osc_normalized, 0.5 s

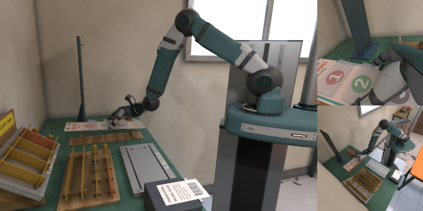R 45 -632 81, 49 -61 -62, -78 -63 1, 61, tips 15 -5 124, 15 97 126, 6 44 65. Base. Camera 847 -87 412, -91 -34 -25, -35 94 2

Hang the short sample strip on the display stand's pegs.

[-0.032, -0.132, 0.431, -0.498, -0.326, -0.140, 0.04, 0.000, 0.000, 0.000, 0.000, 0.000, 0.000, 0.000, 0.006, -0.010, 0.000, 0.000, 0.000]
